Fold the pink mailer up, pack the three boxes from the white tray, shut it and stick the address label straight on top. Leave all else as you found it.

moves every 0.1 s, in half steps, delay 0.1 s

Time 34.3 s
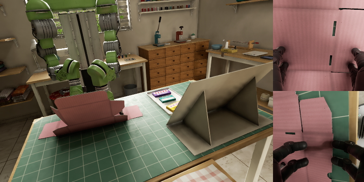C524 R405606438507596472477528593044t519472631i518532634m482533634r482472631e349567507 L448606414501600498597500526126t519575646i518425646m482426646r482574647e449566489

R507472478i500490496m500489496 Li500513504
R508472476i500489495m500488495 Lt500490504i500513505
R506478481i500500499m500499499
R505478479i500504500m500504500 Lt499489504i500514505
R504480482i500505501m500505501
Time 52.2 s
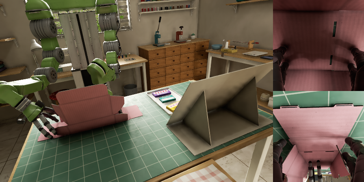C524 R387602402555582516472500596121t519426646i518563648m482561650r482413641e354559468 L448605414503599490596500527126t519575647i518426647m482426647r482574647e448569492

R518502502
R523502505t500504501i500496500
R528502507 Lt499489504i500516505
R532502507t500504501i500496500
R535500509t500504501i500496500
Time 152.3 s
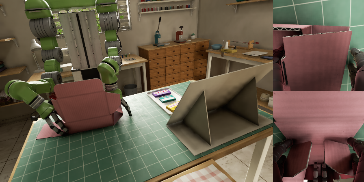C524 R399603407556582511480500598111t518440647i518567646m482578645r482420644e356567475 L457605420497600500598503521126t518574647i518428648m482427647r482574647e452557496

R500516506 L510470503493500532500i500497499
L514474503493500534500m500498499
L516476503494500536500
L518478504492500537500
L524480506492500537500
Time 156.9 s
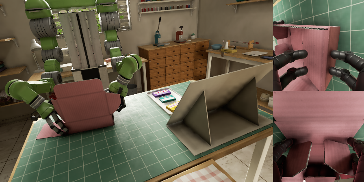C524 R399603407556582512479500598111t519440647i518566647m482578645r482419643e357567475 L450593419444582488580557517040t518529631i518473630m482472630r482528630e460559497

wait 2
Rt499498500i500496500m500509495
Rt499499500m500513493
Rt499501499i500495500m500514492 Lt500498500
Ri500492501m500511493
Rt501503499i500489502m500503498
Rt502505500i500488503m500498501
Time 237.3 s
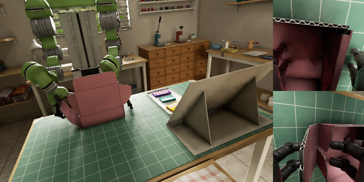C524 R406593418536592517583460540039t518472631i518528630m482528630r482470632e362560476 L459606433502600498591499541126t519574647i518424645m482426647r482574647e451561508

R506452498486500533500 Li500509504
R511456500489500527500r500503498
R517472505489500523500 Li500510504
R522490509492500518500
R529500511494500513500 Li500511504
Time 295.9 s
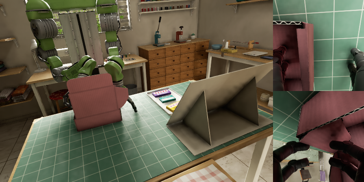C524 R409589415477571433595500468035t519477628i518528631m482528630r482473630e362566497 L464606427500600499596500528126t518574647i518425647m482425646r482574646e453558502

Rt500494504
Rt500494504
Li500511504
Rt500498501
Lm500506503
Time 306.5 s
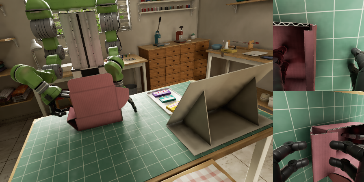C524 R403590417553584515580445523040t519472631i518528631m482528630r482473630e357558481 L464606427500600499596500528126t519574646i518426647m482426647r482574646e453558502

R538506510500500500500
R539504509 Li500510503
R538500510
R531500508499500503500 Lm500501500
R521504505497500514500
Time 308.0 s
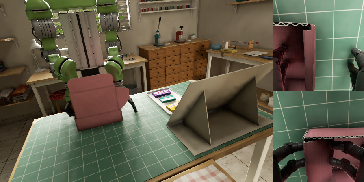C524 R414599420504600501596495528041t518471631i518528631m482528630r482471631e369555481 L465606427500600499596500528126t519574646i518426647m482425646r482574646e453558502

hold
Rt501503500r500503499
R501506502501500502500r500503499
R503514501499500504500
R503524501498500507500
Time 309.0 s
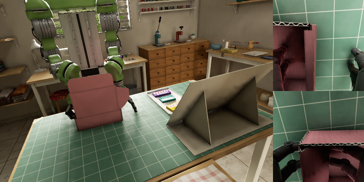C524 R414604420500600500596500528039t519472631i518527630m482528630r482472630e369556481 L464606427500600499596500528126t519574646i518426647m482426646r482574646e453558502

Ri500500501
Rr500504500
hold
R503502501t499502499
R500494500
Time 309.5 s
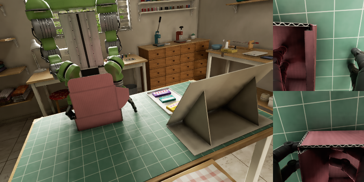C524 R414605420501600500596500528039t519472631i518528631m482528630r482472630e369557481 L464606427500600499596500528126t519574646i518426647m482426647r482574646e453558502

R497486499
R497474497503500490500t500503499 Lm500501499
R497464497506500481500
R497456497508500474500
R495454498507500472500i500492497
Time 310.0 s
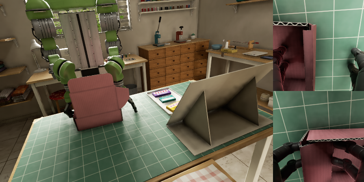C524 R413600420510600503596490527048t518470632i518535634m482533632r482470632e368556482 L465606427499600499596501528126t519574646i518425646m482425646r482574646e453558502

R495456498509500471500t501506497i500489495m500493497r500507497
R492452496508500474500i500487494m500491497r500509496 Lm500502501
R494458496505500479500t500509495i500485493m500489496r500511495 Lm500503502
R497468497503498486500t500511494i500483492m500488495r500513494 Li500512505
R499482498t500513494i500482492m500487495r500515494 Li500513505
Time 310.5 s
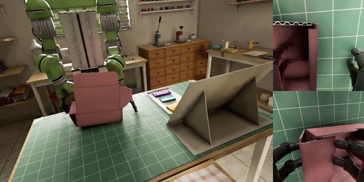C524 R413590420532594508591467526055t518466633i518537634m482534633r482465633e363556481 L465604427497600498596503527126t519574646i518423645m482424645r482574646e454557502

Rt500514494i500480491m500486495r500516494 Li500514505m500504502
R499492498t500515493i500479490m500485494r500517493
Rt500516493i500478489m500484493r500519492 Li500515506m500505503
Rt499517493i500476488m500483493r500520492 Li500515506
Rt499518492i500475487m500482492r500521491 Li500516506m500505503
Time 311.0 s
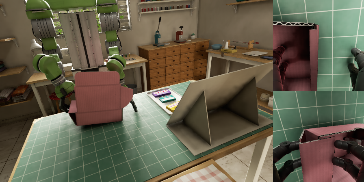C524 R413589420533594509590465526054t519466632i518536633m482534632r482465632e363555481 L465604427497600497596504527126t519574646i518423646m482424646r482574646e454557502

Rt499519492i500474486m500481492 Lm500506502
Ri500473485m500480491r500522490 Li500517506
Rt500520491i500472484m500479491r500523490
Rt501521491i500471484m500478490r500524489 Li500518506m500506502
Rt501523492i500470484m500477490r500525489
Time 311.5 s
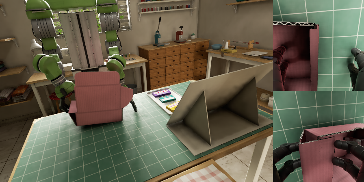C524 R413589420533594509590465526054t517466632i518536633m482534632r482466632e363555481 L465604427496600497596504527126t519574646i518424646m482425646r482574646e454557502

Rt501523491i500469483m500476489r500526488 Li500518506m500506502
Ri500468483m500475488
Rt500522491i500467483r500527487 Li500519506m500507502
R497496499i500466482m500474487r500528486
R495504498t499522492m500473487r500529486
R495512498i500465482m500472486r500530485 Li500519506
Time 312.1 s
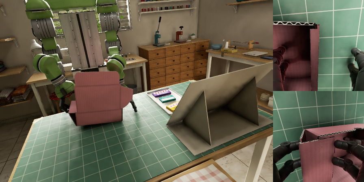C524 R413590420533594509590466526054t519466633i518536633m482534632r482466632e363555481 L464604427496600498596504527126t519574646i518425646m482426646r482574646e454557502

R495516498i500464481m500471485r500531484 Li500520506m500506503
R497516499r500532484 Lm500506503
R497516499499500503500m500470485r500533483
R499514498m500470485
Rm500469485r500535482
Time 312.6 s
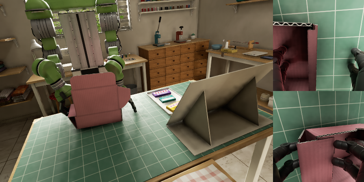C524 R412594420535593510589463526054t518465634i518535632m482533631r482465633e362557482 L464605427498600498596502528126t519574646i518426647m482427647r482574646e453558502

Rm500469484
Rt501524490m500468484
Lm500504501
R503514501t501520498i500470496m500472497r500531495
R503518501t501516507i500472503m500474504r500529502
R503516501t501518505i500475505m500477506r500529502 Li500518505
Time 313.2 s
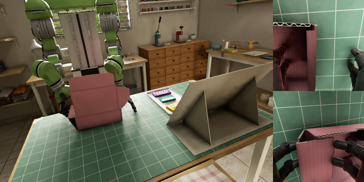C524 R412595420536593510589463526054t519464635i518534633m482531631r482463634e362558482 L464605427499600498596501528126t519574646i518426647m482427647r482574646e453558502

R503518501500500506500t500517502i500479503m500482505r500528500 Lm500503501
R503522501504500501500t500518497i500481501m500484503 Lm500502501
R500518500507502495500t500516495i500482499m500486502r500526495 Li500516505
R493510498507502489500t500513494i500483498m500488500r500524494 Lm500501501
R483498495507500485500t500510495i500484496m500489499r500521494 Li500516505
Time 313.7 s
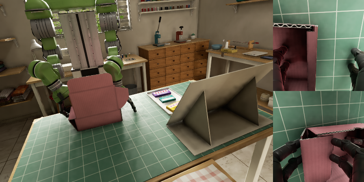C524 R410594419540591510588459526051t519466644i518533645m482531644r482465645e361558482 L464605427500600499596500529126t519574646i518427647m482428647r482574646e453558502

R476488494508500482500t499504498i500492500m500497501r500511499
R469482492506500481500t499498500i500497499m500500499r500501500
R472484493503500486500t499500500i500496498m500497498r500503499 Lm500503501
R484492497i500494498
R496502499502500499500t500501500i500499499m500499499 Lm500503501
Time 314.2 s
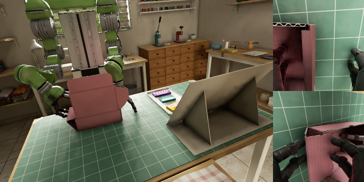C524 R405591418554583514580444523050t518466642i518532646m482531645r482468644e358559481 L464606427500600499596500528126t519574646i518425646m482425647r482574646e453558502

Rt500492501i500510498m500511499r500490499 Lm500503501
R502502499m500511499
Li500519505
Rm500504499
R500502500
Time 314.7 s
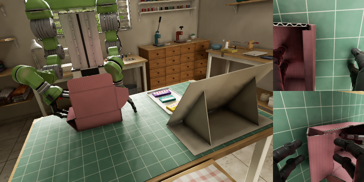C524 R404591418554583515580444523064t518459643i518540643m482539643r482460643e358559481 L464606427500600499596500528126t519574646i518425646m482426646r482574646e453558502

Li500519506
hold
hold
R497500497500500506500t500504495i500495493m500495493r500505493
R492498494498500511500t500509490i500490488m500489488r500510488 L501530508m500503502
R494498496495500515500t500511489i500489489m500489489r500511489
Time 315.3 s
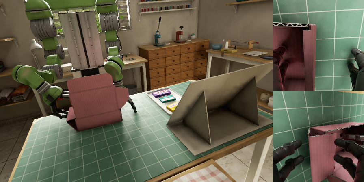C524 R404591417552584515581446523060t518462640i518537639m482537639r482463639e358558481 L464606427500600499596500528126t519574646i518425646m482426646r482574646e453558502

R500502500495500517500t500508493i500497494m500497494r500503494 Li500520506
R504502501495500517500i500498498m500498498r500503498 L501532508
R504504501497500514500t500502501i500497499m500497499r500503499
R504504499496500512500t500500506i500488496m500488496r500512496
R504504499497500510500t500495503i500498500m500499500r500501500 Lt499500501
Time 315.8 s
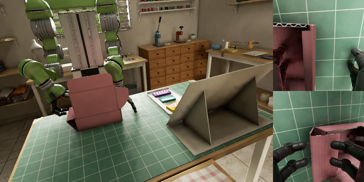C524 R403591417541591511587458525042t518472632i518529631m482529630r482471631e359557481 L464606427499600498596501528126t519574646i518425646m482426647r482574646e453558502

R506504500t500503496i500499500m500499500r500501500 Lm500504501
R509502501501500502500t500502495i500505502m500505502r500495502 Li500521507
R514500503
R518500504m500502501 Lt500499500
R520498503
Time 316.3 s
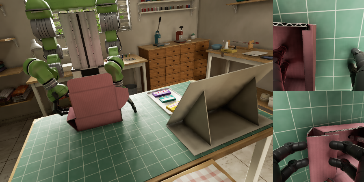C524 R406591418536593510589462525039t518472631i518527631m482527630r482473630e360556481 L464606427499600499596501528126t518575647i518426647m482426647r482574646e453558502

R520494503
R523492505t501500500 Li500521506
R525492504
R525494504
R521498505t500501499 Lm500503501
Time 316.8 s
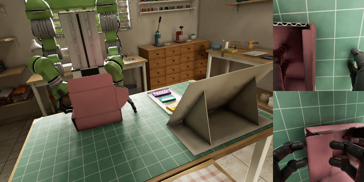C524 R411590420536593510589462525041t519471631i518528631m482528631r482472631e362557481 L464606427499600499596501528126t518574646i518426647m482426647r482574646e453558502

R518500504
R516500503r500501500
R516502503t500503499 Li500521505
R518504504t500501500i500498499m500498499r500503499 L501534510
Rt500504500i500494498m500494498r500508498
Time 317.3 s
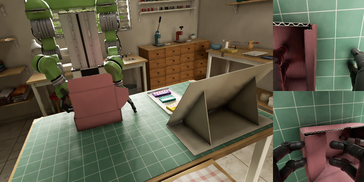C524 R414589420536593510589463525044t519468631i518528631m482528631r482469631e363557480 L464606426499600499596501528126t518574647i518427647m482428647r482574646e453558501

Li500519505m500501500
Li500518505m500500501
Lm500499500
hold
Li500518506
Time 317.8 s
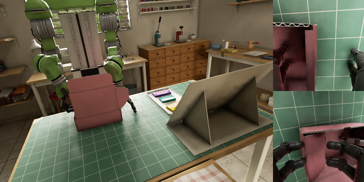C524 R414589420536593510589463525039t519467631i518522629m482522629r482468631e364557480 L464606426499600498596501528126t518574647i518427647m482427647r482574646e453558502

hold
Lt500501500i500517506m500499500
hold
hold
Lt501500500
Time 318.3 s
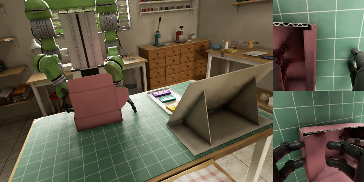C524 R415589420536593510589463525040t519467631i518522629m482522629r482468631e364557480 L464606427499600499596501528126t518574647i518426647m482426647r482574646e453558502

hold
hold
Lt500499500
hold
Li500517505
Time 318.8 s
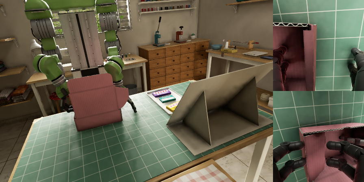C524 R415589420536593510589463525039t519467631i518522629m482522629r482468631e364557480 L464606427499600499596501528126t519574647i518426647m482426647r482574646e453558502

hold
Lm500499499
hold
Lt499500500
R516506503
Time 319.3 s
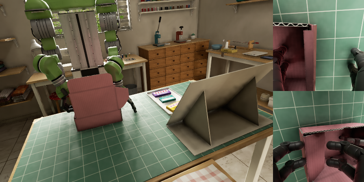C524 R415589420536593510589463525039t519467631i518522629m482522629r482468631e364557480 L464606427499600499596501528126t519574647i518426647m482426646r482574646e453558502

R518506504 L501536510i500517505
R524508506
R528510507 L501538510
R527512505 L503540509
Rt500506499i500499500m500499500 Li500514504
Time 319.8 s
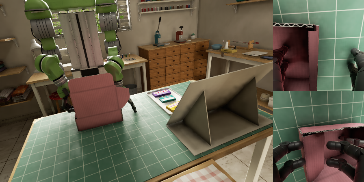C524 R416590421535593509590464525041t519465631i518522629m482522629r482466631e364557480 L464606427499600499596502528126t518574647i518429647m482426646r482574646e453558502

Rt500507499i500498499m500498499r500512497 Li500512504m500500501
Rt500508499i500497499r500513497 Lt501500500
Rt500509499i500497499m500497499r500514497 Li500511504
R514508503 Li500510504m500501500
R510506503 L500538511i500509504
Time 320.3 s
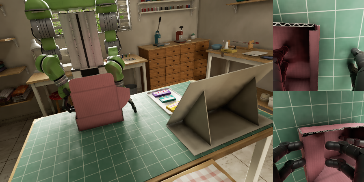C524 R416590421535593509590464525037t519466630i518519628m482520628r482467630e364557480 L464606427498600499596502528126t519574646i518430647m482425647r482574646e454558501

R505504502t500507499i500501500m500501500r500511497 Lm500501500
R503502501t500506500 L499536509i500508503m500501500
R504500501502500499500t500504500i500502501m500502501r500509498 L499534509
R504496501499500504500r500508498 Li500508503
R507496502498500507500 L497534510t499500500
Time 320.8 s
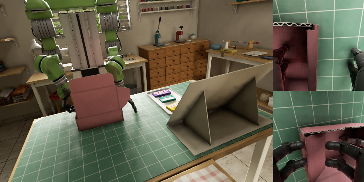C524 R416590421535593510590464525035t519469631i518520628m482520628r482470631e364557480 L465606427499600499596502528126t519574647i518428647m482425646r482574646e454558501

R511498502498500507500 Li500508503
R513498502498500507500 Li500507503m500502501
R514500503498498507500t500505498i500499499m500499499r500510496
R514504503t500507498i500498499m500498499r500512496
R516508503 Li500505502
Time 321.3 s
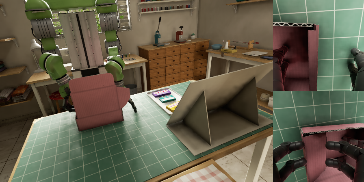C524 R416590421528596508592471526037t519467631i518520628m482520628r482468631e365556480 L464606427499600499596501528126t518574646i518429648m482426647r482574646e453558501

R516510503
Li500504502
R516508503502500499500 Li500502501
Rt500505499i500501500m500501500r500510497
Rt500505500m500502501r500509498 Li500501501
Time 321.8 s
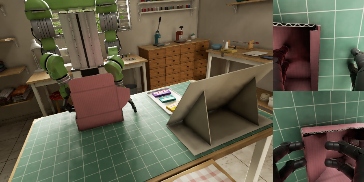C524 R416591421527596507592472526035t519467630i518519628m482519628r482469630e366556480 L464605427499600499596501528126t518574647i518430648m482427647r482574646e453558501

R512506504i500502501 Li500500501m500499500
R504506501
R499506498i500501500m500500499r500511497 Li500500501
R495504498i500499499m500499499 Lm500501500
R495502498 Li500501500
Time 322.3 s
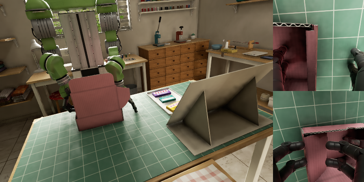C524 R416591421528596507592471526035t519469630i518521628m482520628r482470630e365556480 L465606427499600499596501528126t518574647i518426647m482424646r482574646e454558502

R497496499 Lt501500500i500502501m500503501
R497494499t500501500i500502501m500502501r500505499
R499494498t499500500i500504502m500504502r500503499 Lm500504501
Rt500499500i500505502r500502499 Li500503501
Ri500503501r500503498 Lm500504502
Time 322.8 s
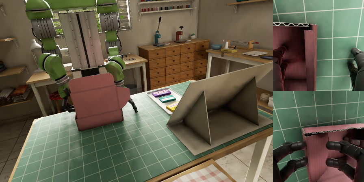C524 R415590421528596508592471526035t519470631i518521629m482521629r482471631e365556480 L465606427499600499596501528126t519574646i518425647m482424646r482574646e453558502

Rt500503499i500498499m500498499r500507497 Lm500504502
hold
Rt500501499i500498499m500499499r500505498 Lm500505502
R499500498t500505499i500495500m500496500r500509499 Li500503502
R499496498t500504499i500497500m500497500r500507499 Lt499500500
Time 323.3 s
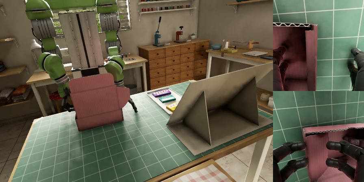C524 R415590421528596508592471526034t518471630i518521629m482521629r482472630e365556480 L465606427499600499596501528126t519574646i518426646m482425646r482574646e453558502

R502496499t500503500i500499501m500499501 Li500503502
Rt500501500m500501501r500504499
R506500500i500507502m500507502r500501500
R509500501t500498500i500508501m500508501r500499499
R509502501i500507501 Lt500499501
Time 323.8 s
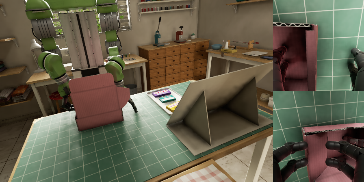C524 R415589421528596508592471526032t518474630i518522630m482523630r482471631e365555480 L465606427499600499596501528126t518574646i518426647m482426646r482574646e453558502

Rr500503499
Rr500505499 Lm500505502
R499502498500500500500r500506499 L499500498500500500500t501500500
Rr500507499
Rr500506499 Lt501499500i500501500m500502500
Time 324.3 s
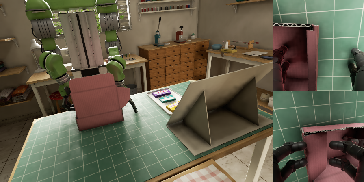C524 R416589421528596507592471525039t518472630i518527631m482527630r482471630e365555480 L465605426496600498596505528126t518575647i518428648m482429648r482575646e454558502

Rr500503500 Li500498499m500498499
Lm500496499
Rr500500501 Lm500496499
Rr500498500 Lt499500500i500498499m500497499
Rr500498500
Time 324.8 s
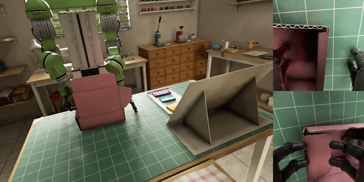C524 R416589420528596507592471526039t518472630i518527631m482527630r482475630e365555480 L465606426499600499596502528126t519574647i518427647m482426647r482574646e453558502

R503500501r500498500 L498514505502500493500
R506502506500498500500r500498501 L496528512505500485500
R507502508t500500501 L497534516507498485500
L495536515
L495534510507500489500i500505503m500504502
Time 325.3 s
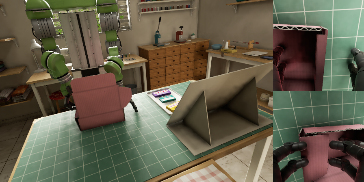C524 R418589422528596508592471527039t518472630i518527631m482527630r482472631e366555480 L465606427502600499596498529126t518574647i518420644m482421644r482574646e453558502

R499504496 L494532508i500508504m500507503
Li500510504m500508503
R501504497502500495500 Lt501499500i500511505m500509504
R502506499503500486500t500499501 Li500512505m500510504
R504506499506500481500 Li500513506m500510505
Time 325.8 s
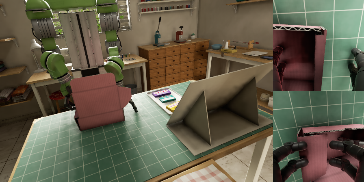C524 R418589422530595508591469526039t518473630i518527631m482527630r482472631e366555480 L465606427501600498596499529126t518575646i518420644m482421644r482574646e453558502

R506508500506500481500 Li500514506m500511505
R511508500507500483500t500498502 Lt500499501i500514506m500512505
R511510502505500485500 Li500515506
R511512502 Li500515506m500512505
R511516502502500495500t500497503 Li500516505m500512504
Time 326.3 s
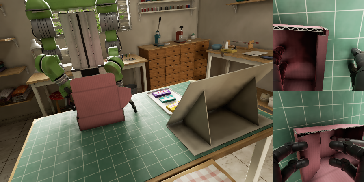C524 R420588422542590512587456525038t518474629i518527631m482527630r482473630e364558480 L464606427501600498596500529126t519574647i518422645m482423646r482574646e453558502

R513518502 Li500516505m500513504
R514522503 Li500516505
R514524503t500498504 Lt499499500i500516506m500512504
Rt500498504
Li500516506
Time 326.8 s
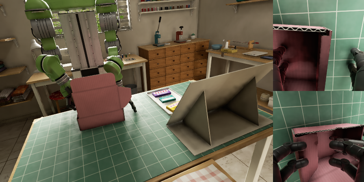C524 R421588422542590511587457525040t519472629i518527631m482527630r482472630e365558480 L464606427500600498596500529126t518574647i518425646m482426646r482574646e453558502

hold
Rt500499505 Lt500501500
R509524501 Li500517506
Lm500512504
Li500518506
